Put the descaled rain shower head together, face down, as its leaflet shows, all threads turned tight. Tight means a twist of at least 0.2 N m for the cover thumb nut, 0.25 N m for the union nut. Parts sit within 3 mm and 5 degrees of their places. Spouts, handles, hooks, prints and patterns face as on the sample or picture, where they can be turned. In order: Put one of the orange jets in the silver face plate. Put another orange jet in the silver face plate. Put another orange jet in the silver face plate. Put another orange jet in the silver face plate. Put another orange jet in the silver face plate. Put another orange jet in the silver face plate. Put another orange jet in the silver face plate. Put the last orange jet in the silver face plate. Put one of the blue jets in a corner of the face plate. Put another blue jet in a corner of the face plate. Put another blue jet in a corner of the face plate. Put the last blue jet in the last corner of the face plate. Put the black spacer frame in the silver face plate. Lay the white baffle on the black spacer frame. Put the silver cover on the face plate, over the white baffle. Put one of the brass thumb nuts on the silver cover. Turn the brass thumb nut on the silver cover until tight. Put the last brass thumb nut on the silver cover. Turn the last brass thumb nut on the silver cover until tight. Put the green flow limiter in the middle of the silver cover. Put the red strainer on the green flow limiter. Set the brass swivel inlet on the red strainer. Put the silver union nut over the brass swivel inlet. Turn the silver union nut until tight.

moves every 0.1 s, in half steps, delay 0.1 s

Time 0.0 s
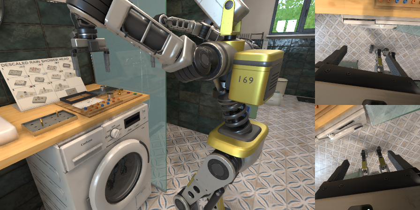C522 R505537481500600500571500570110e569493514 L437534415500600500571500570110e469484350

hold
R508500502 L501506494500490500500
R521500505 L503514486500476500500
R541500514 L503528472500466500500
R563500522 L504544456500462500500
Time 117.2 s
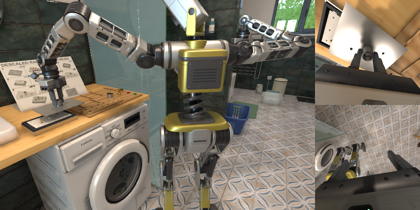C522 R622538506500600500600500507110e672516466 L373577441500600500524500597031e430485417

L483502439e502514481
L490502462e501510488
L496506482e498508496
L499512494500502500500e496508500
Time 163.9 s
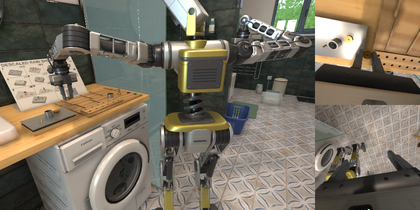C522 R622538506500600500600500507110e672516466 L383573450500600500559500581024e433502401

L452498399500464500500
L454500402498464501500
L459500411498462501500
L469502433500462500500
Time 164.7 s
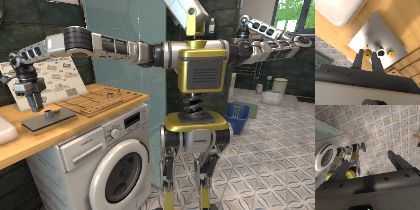C522 R622538505500600500600500507110e672516466 L368574418500600500488500599024e436503398

L500498500500388500500
L501500502500388500500
L501500502500396500500
L500500500500434500500
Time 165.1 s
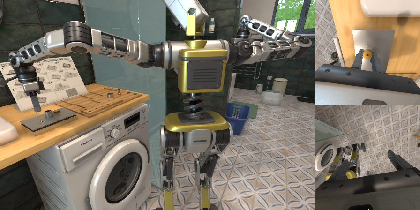C522 R622538506500600500600500507110e672516466 L368574418500600500420500560024e435500400

L500500500500474500500
hold
hold
L500510500
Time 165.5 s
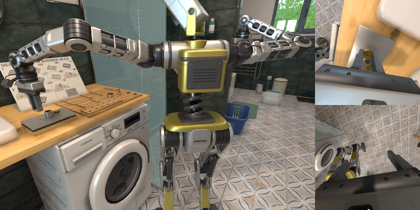C522 R622538506500600500600500507110e672516466 L368574418500600500409500542024e435499400

L500524500
L498538501
L498542501
L500536500
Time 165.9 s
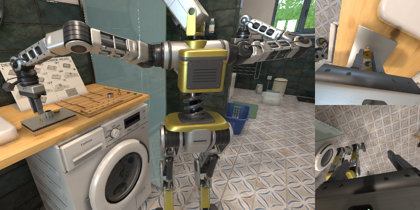C522 R622538506500600500600500507110e672516466 L368578418500600500409500542024e434501400

L500524500
L500520500
L500518500
L500512500
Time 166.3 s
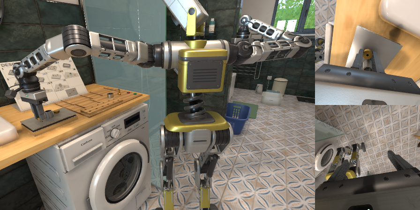C522 R622538506500600500600500507110e672516466 L368584418500600500409500542024e433504401

hold
hold
hold
L501502502500544500500
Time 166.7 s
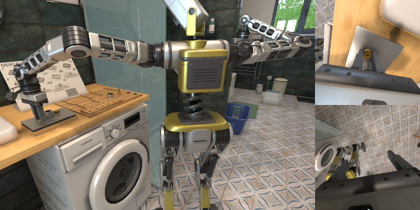C522 R622538506500600500600500507110e672516466 L368586417500600500409500542024e433505401

L501502502500588500500
L501502502502606499500
L501502502502608499500
L501502502500608500500
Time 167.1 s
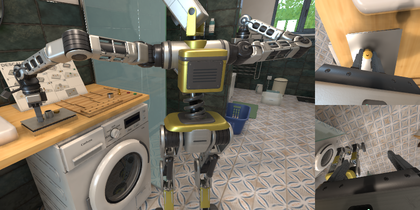C522 R622538505500600500600500507110e672516466 L368586417500600500457500590024e434508399

L501502502500608500500
L501502502500610500500
L501502502500610500500
L501502502500608500500
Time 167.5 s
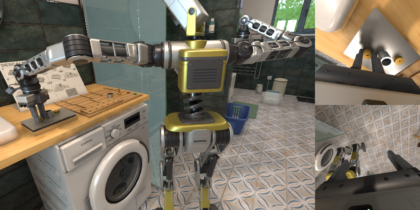C522 R622538505500600500600500507110e672516466 L368586417500600500534500594024e434511398

L500502500500608500500
L500502500499610498500
L501502502500610500500
L501502502500608500500
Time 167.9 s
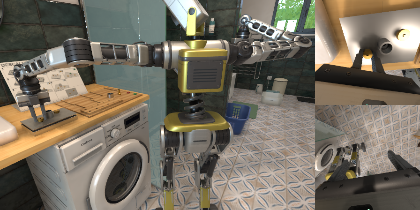C522 R622538506500600500600500507110e672516466 L368586417500600500586500551024e434513397

L501502502500608500500
L501502502500608500500
L500502500500608500500
L500502500500610500500
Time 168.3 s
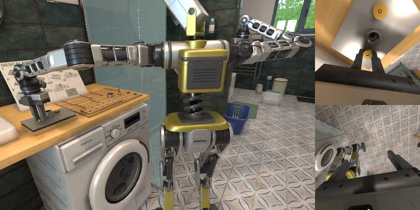C522 R622538505500600500600500507110e672516466 L368586417500600500594500466024e435516396

L500502500500610500500
L501502502500608500500
L501502502500608500500
L501502502500608500500
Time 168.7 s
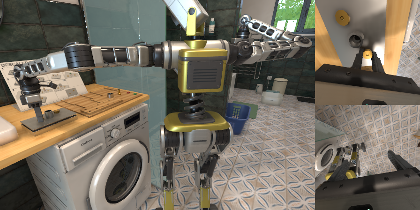C522 R622538505500600500600500507110e672516466 L368586417500600500551500414024e435517396

L500502500500602500500
L500502500500566500500
hold
hold
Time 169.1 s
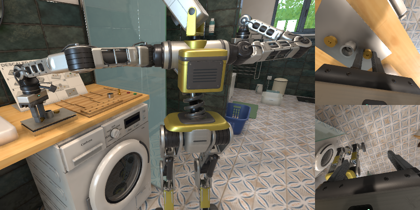C522 R622538506500600500600500507110e672516466 L368586417500600500495500400024e435518396

hold
L501502502500500500511
L501502502500492500500
L500500500500454500500
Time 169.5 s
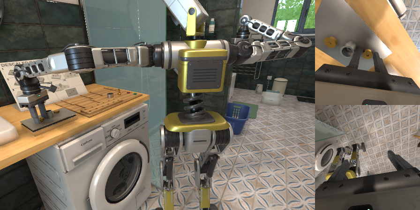C522 R622538506500600500600500507110e672516466 L368586418500600500495500400035e435518396

L499500498500414500500
L500500500500394500500
L500500500500388500500
L500498500500388500500
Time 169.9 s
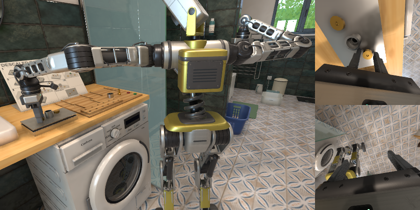C522 R622538506500600500600500507110e672516466 L368586418500600500554500416035e435517396

L500500500500388500500
L500500500500388500500
L500500500500388500500
L500500500500388500500
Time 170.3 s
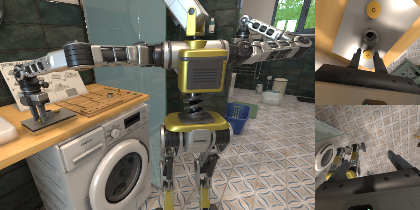C522 R622538506500600500600500507110e672516466 L368586418500600500598500482035e435516396

L500500500500388500500e498482505
L500500500500388500500
L500500500500388500500
L500500500500388500500
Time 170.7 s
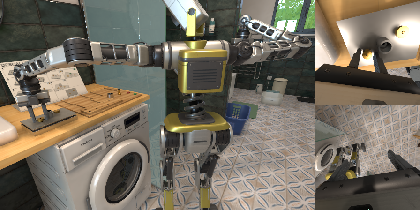C522 R622538506500600500600500507110e672517466 L368586418500600500573500568035e434512397

L500500500500388500500
L500500500500388500500
L500498500500388500500
L500498500500388500500
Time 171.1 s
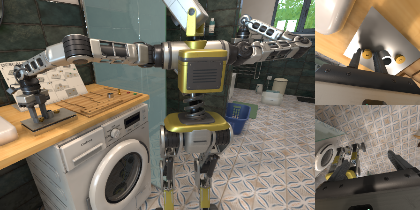C522 R622538506500600500600500507110e672517466 L368586418500600500500500600035e434509399

L500500500500388500500
L500502500500388500500
L500500500500388500500
L500500500500388500500
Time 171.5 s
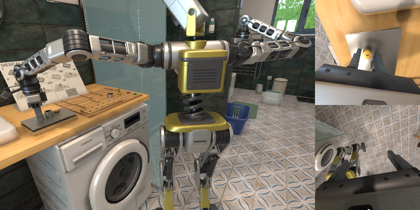C522 R622538506500600500600500507110e672517466 L368586418500600500427500568035e433506400

L500500500500388500500
L500500500500388500500
L500500500500388500500
L500500500500388500500
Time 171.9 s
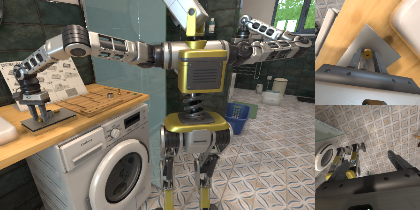C522 R622538506500600500600500507110e672517466 L368586418500600500400500503035e432504402

L500498500500388500500
L500498500500388500500
L500500500500394500500
L500502500500434500500
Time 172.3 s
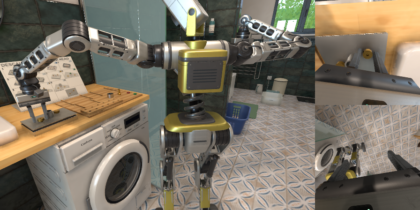C522 R622538506500600500600500507110e672517466 L368586418500600500430500429035e431500405

L500500500498476501500
hold
L500500500500500500500
hold
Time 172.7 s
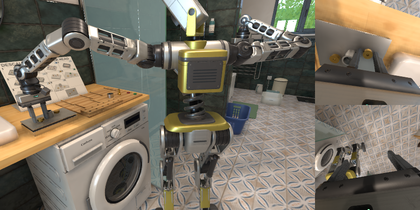C522 R622538506500600500600500507110e672517466 L368586418500600500445500416035e431498406

L500500500500500500465
L500500500500502500500
L500500500500510500500
L500500500500546500500
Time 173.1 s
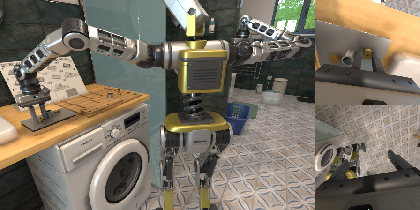C522 R622538506500600500600500507110e672517466 L368586417500600500444500417026e431498406

L500500500500584500500
L500500500500604500500
L500500500500610500500
L500500500500610500500
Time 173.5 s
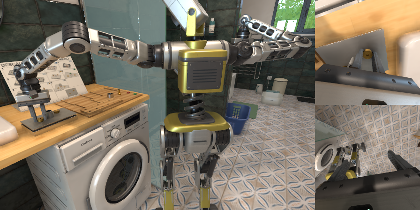C522 R622538506500600500600500507110e672517466 L368586418500600500407500464026e432501404

L500500500500610500500
L500500500500610500500
L500500500500612500500
L500500500500612500500
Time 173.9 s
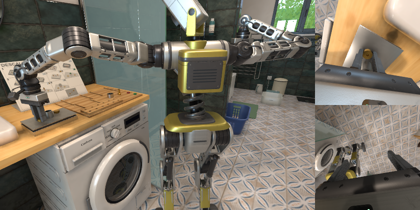C522 R622538506500600500600500507110e672517466 L368586418500600500409500542026e433505401

L500500500500610500500
L500500500500610500500
L500500500500610500500
L500500500500612500500
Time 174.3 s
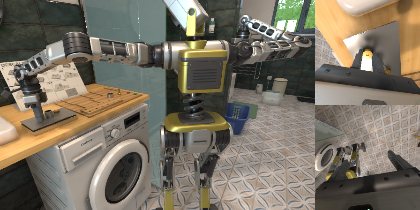C522 R622538506500600500600500507110e672517466 L368586417500600500469500595026e434509399

L500500500500612500500
L500500500500610500500
L500500500500610500500
L500500500500610500500
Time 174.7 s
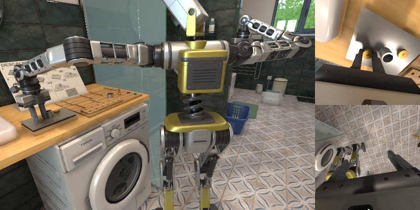C522 R622538506500600500600500507110e672517466 L368586417500600500547500588026e434512397

L501500502500612500500
L501500502500612500500
L501500502500610500500
L501500502500610500500
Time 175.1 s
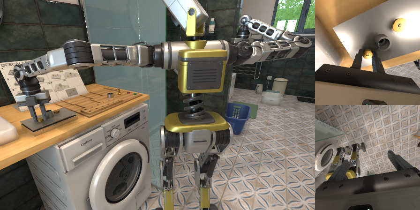C522 R622538505500600500600500507110e672517466 L368586417500600500597500526026e435514396

L501500502500612500500
L501500502500612500500
L501500502500610500500
L501500502500610500500
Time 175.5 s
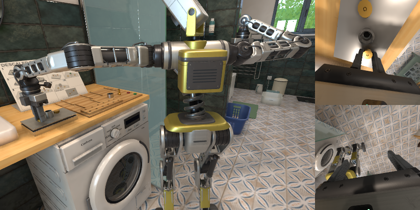C522 R622538505500600500600500507110e672517466 L368586417500600500585500448026e435517396

L501500502500612500500
L501500502500612500500
L501500502500604500500
L501500502500566500500
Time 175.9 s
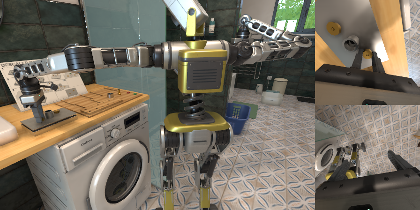C522 R622538505500600500600500507110e672517466 L368586417500600500521500402026e435518396

hold
L501500502500504500500
hold
L501500502500500500510
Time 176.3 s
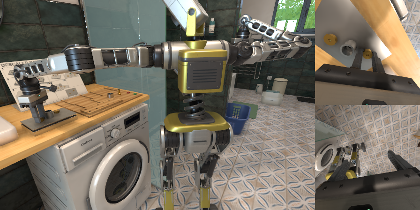C522 R622538505500600500600500507110e672517466 L368586417500600500501500400026e435519396

L501500502500498500500
L500500500500488500500
L499500498500454500500
L499500498500416500500
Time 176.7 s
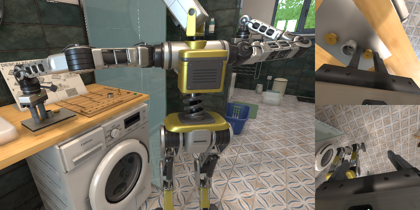C522 R622538506500600500600500507110e672517466 L368586418500600500508500400036e435519396

L500500500500396500500
L500500500500392500500
L500500500500390500500
L500500500500390500500
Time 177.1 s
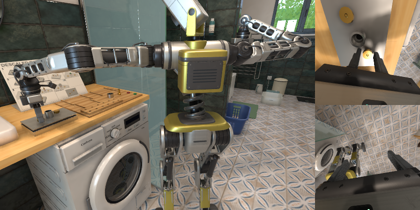C522 R622538506500600500600500507110e672517466 L368586418500600500574500433036e435517396

L500500500500390500500e497484504
L501500502500390500500
L500500500500390500500
L500500500500390500500
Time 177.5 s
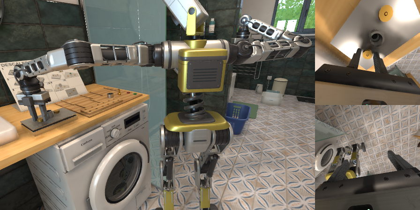C522 R622538506500600500600500507110e672516466 L368586418500600500599500517036e435514397

L500500500500390500500
L502500499500390500500
L502500499500390500500
L500500500500390500500
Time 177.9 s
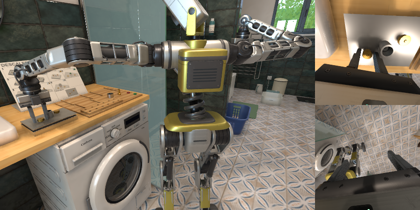C522 R622538506500600500600500507110e672516466 L368586417500600500564500577036e434513397

L498500501502392499500
L500500500502390499500
L500500500500390500500
L500500500500390500500
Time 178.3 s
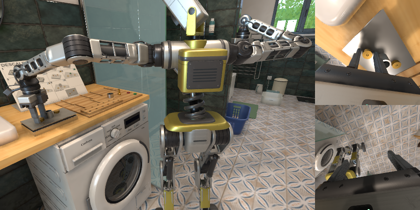C522 R622538506500600500600500507110e672516466 L368586418500600500489500599036e434510398

L500500500500390500500
L500500500500390500500
L500500500500392500500
L500500500500392500500
